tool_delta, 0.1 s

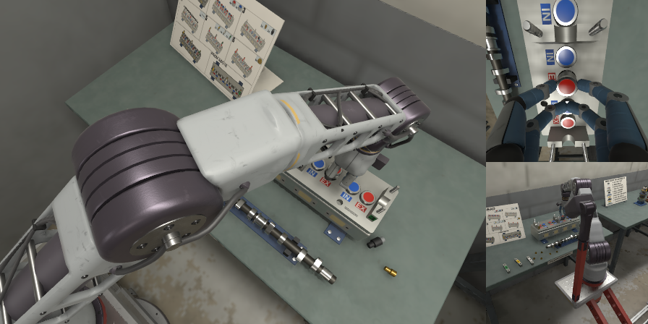R 228 607 255, 0 100 0, 64 0 77, 28, tips 19 -22 146, 18 23 146, -18 6 141, -18 -6 141. Base. Camera 1639, -1 91 42, 100 1 0

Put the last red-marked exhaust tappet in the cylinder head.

R500500506500500500485t500518494i500473490m500493497r500507497
